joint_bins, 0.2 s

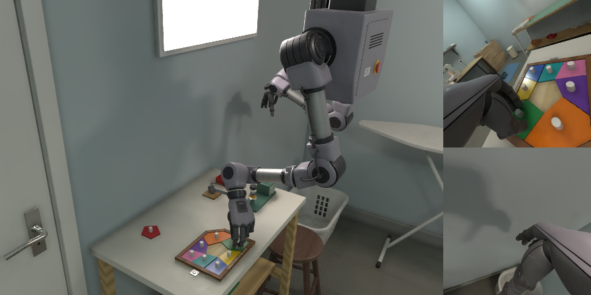R joints 3 12 110 -12 -81 41, 480 -387 1079, 6 1 -100, 78 -62 4, 96, tips 15 -12 123, 26 105 124, 5 106 125, -16 106 122, -40 102 103. L joints -23 -4 96 -28 -103 143, 152 344 876, 0 4 -100, 78 -62 -3, 24, tips 15 -26 124, 22 -65 125, 5 -65 125, -11 -40 65, -27 -38 59. Torso joints 666. Base. Camera -421 1202 1671, 55 -73 -41, -80 -61 2

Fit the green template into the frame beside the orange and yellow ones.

128 128 128 128 128 128 255 128 128 128 128 128 128 128 128 128 128 128 128 128 128 128 127 128 131 128 126 127 76 128 129 128 128 126 128 128 127 128 128 128 128 128 128 128 128 128 128 128
